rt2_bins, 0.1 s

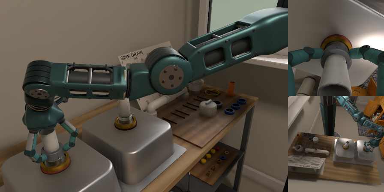R 708 40 163, 1 -2 -100, -67 74 -3, 52, tips 0 -34 144, 30 17 143, -30 17 142. Base. Camera 431 532 553, 3 -90 -43, -100 -2 -4

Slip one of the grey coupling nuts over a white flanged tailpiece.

0 128 128 128 128 128 127 165 128 126 129 130 129 129 126 129 129 128 128 128
